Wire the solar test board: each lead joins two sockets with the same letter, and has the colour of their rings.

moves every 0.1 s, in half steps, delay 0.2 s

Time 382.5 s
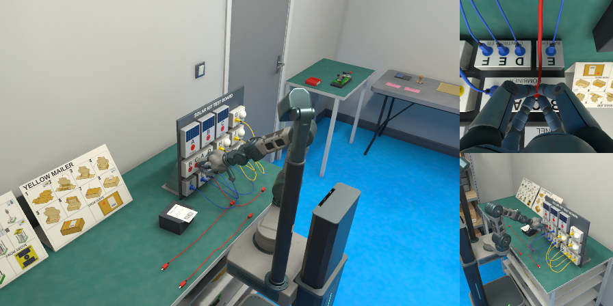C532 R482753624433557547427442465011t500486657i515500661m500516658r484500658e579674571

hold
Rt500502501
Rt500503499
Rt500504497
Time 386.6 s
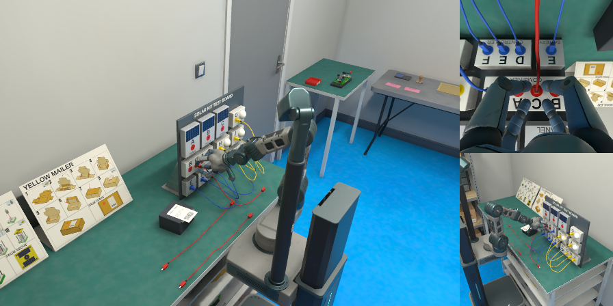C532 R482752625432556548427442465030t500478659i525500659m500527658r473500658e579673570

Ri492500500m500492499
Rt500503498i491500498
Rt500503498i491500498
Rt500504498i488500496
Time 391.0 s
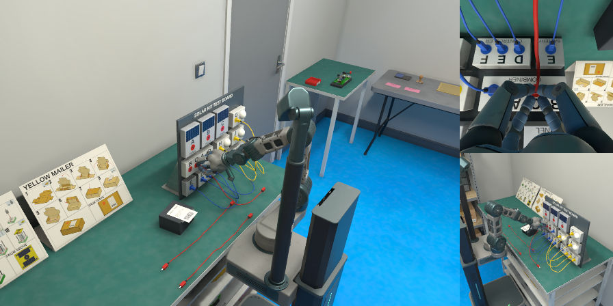C532 R481752625432556548427441465013t500484659i513500659m500516657r484500658e578673569

Rt500496497i505500499m500508499r492500499
Rt500489497i508500500
Rm500508499r492500499
Rt500485500i508500500m500509501r491500501
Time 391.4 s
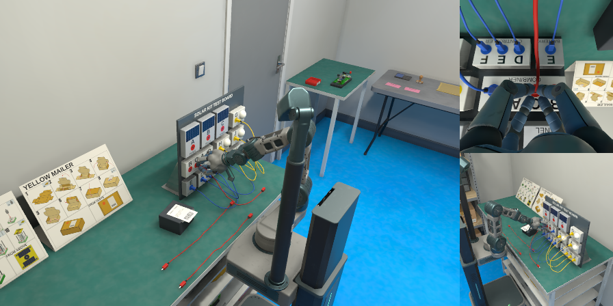C532 R481753625432556548427441465019t500482657i514500659m500520657r480500657e578673569

Rt500493502i508500500
Rt500499502i508500499
hold
Rt500503500
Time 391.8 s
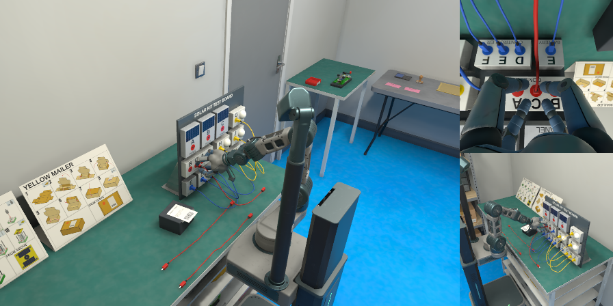C532 R482752624432556548427441465042t500468657i524500659m500529657r471500657e578673569

Ri502500499m500501500r499500500
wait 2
R513490495499504497500
R529478488496508494500
R547466481493514491500
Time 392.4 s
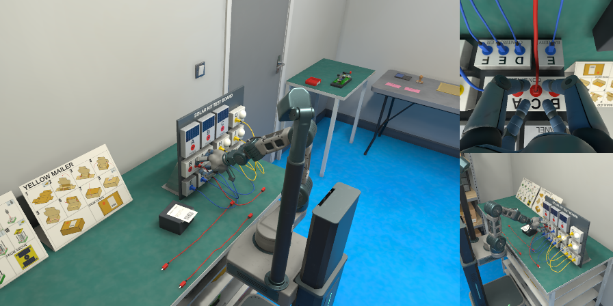C532 R482753624432556548427442465040t500471657i528500658m500530658r470500658e578673569

R560458480489518489500
R570458482488524486500
R578462489486530486500e552506479
R577474498485532485500
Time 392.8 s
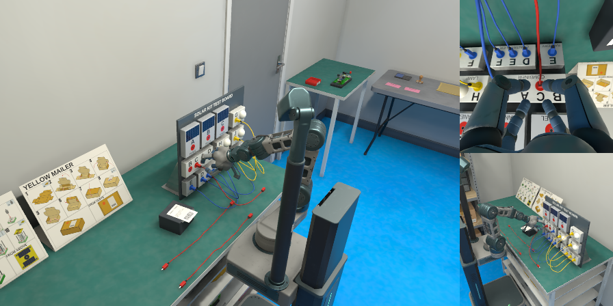C532 R491746621440562551421444474040t500471657i529500657m500530658r470500658e589674565

R574484505484532487500
R566496513484532487500
R566504519483532489500
R563510520483532489500
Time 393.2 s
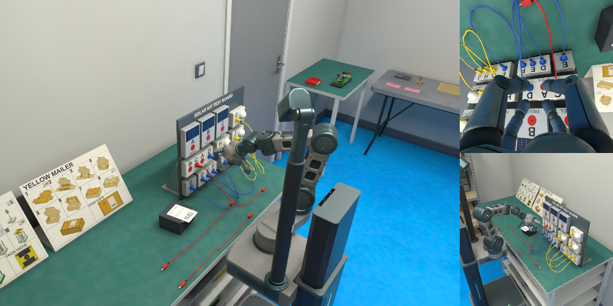C532 R507740620458572555413451498040t500471657i529500657m500530658r470500658e598675561

R565514521482532490500
R562520522482534492500
R562524522482532492500
R560528523480530492500
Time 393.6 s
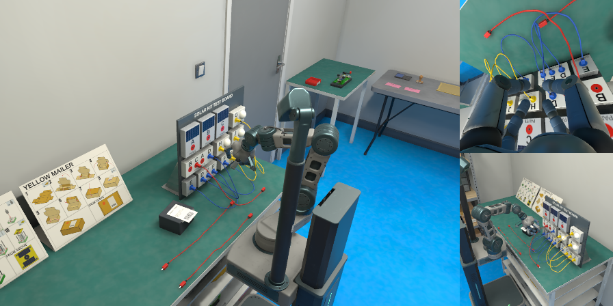C532 R521742624476582553412459524040t500471657i529500657m500530658r470500658e598674559

R558530522479530493500
R555532523478530495500
R553534522477530497500
R551536523477528499500
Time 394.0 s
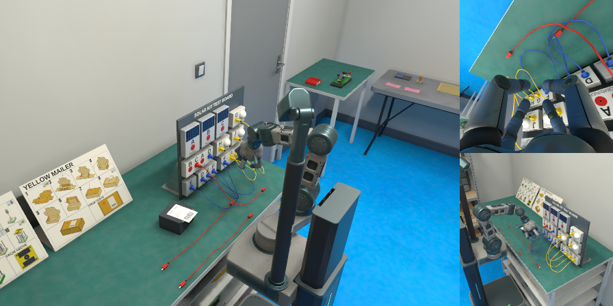C532 R535748628492590544419469549040t500471657i529500657m500530658r470500658e594674558

R546534524477528499500
R542534524476528501500
R537534526475526503500
R533538525475526503500
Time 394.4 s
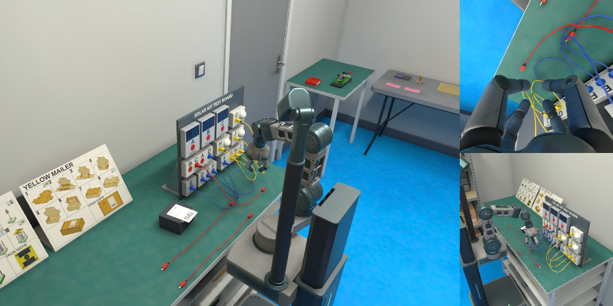C532 R546756633501596528431480569040t500471657i529500657m500530658r470500658e589674561

R529544523477528503500
R522552520481530505500
R519562517482530506500
R513570510487530505500
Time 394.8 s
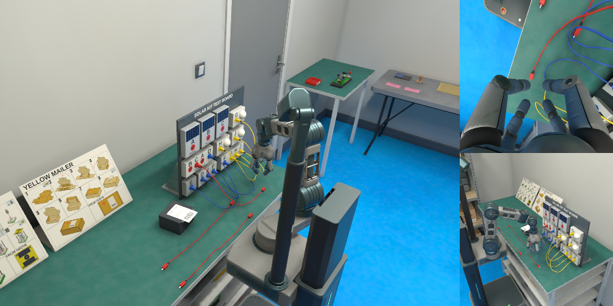C532 R553764637503599510447493584040t500471657i529500657m500530658r470500658e583675571

R506572507491528505500
R501560503497522503500
R500544500497516501500e498516521
R499524497
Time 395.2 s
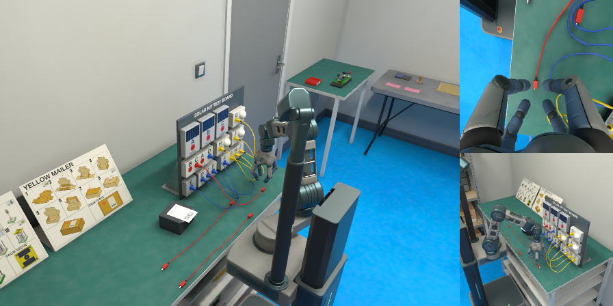C532 R556778639500600499466501594040t500471657i529500657m500530658r469500658e580678582

R501510498
R500502500502500501500
R500500500
hold
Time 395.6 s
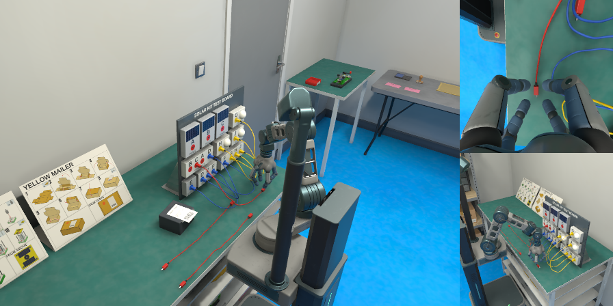C532 R556785639499600498473502596040t500471657i529500657m500530658r469500658e580680585

hold
R500524500
R501546498
R498552499
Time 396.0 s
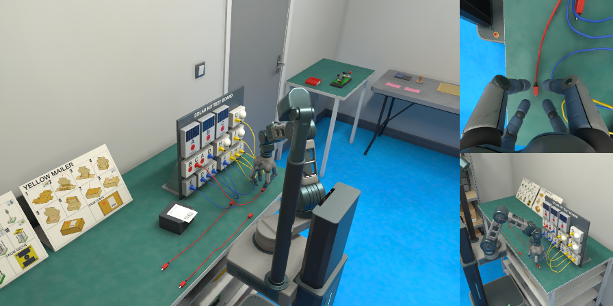C532 R556785639499600499473501596040t500471657i529500657m500530658r469500658e580680585

R498540499
R500526500
R500516500
R500508500
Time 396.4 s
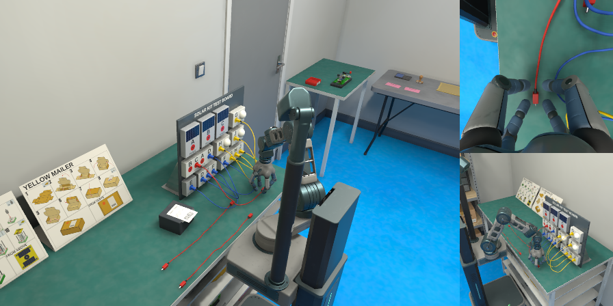C532 R555794639499600498473502596040t500471657i529500657m500530658r469500658e578683589

hold
R500498500
hold
R500498500
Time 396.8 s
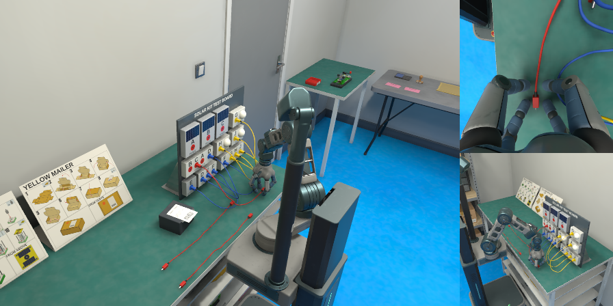C532 R555796639499600498473501596040t500471657i529500657m500530658r469500658e577683590

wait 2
Rm500491500r509500500
Rm500493501r507500501
Rm500493501r508500501
Rm500491499r509500499
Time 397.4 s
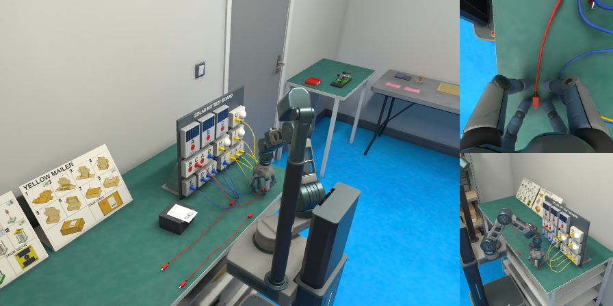C532 R556796639499600499473501596039t500471657i529500657m500529658r471500658e577683590

Rm500492499r508500499
Rm500493499r507500499
Rm500490497r510500497
Rm500488497r513500496
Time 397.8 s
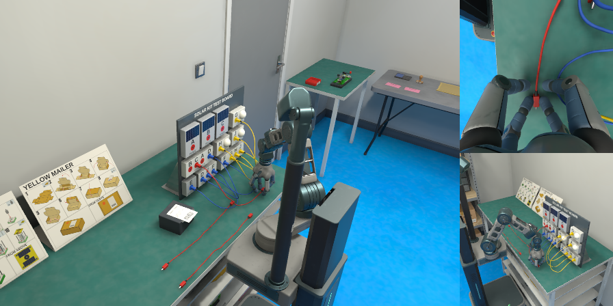C532 R556796639499600499473501596030t500471657i529500657m500520658r480500659e577683590

Rm500487495r515500494
Rm500485493r517500492
Rm500484492r516500492
hold
